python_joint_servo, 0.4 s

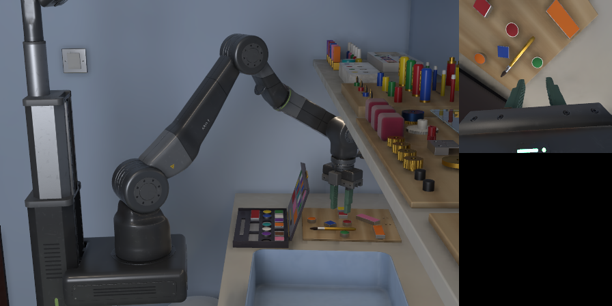R joints -23 51 70 3 59 -17, 621 174 104, -2 4 -100, 62 -78 -4, 37. Torso joints 425. Base. Camera 183 -1568 731, 7 97 -25, 100 -7 -2
arm.servo_j([-0.397, 0.882, 1.223, 0.046, 1.035, -0.301])
arm.gripper.move(0.037)
torso.move(0.425)
base.move(0.000, 0.000, 0.000)

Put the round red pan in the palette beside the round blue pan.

arm.servo_j([-0.499, 1.043, 0.983, 0.005, 1.116, -0.179])
